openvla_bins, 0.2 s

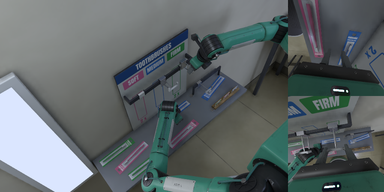R 245 -136 1106, -12 31 94, 77 -57 28, 56. L 184 134 1323, 28 36 89, -62 -64 45, 35. Base. Camera 1217, -13 -59 -80

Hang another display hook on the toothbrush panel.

127 130 133 127 129 128 117 128 128 128 128 128 128 81 128 128 128
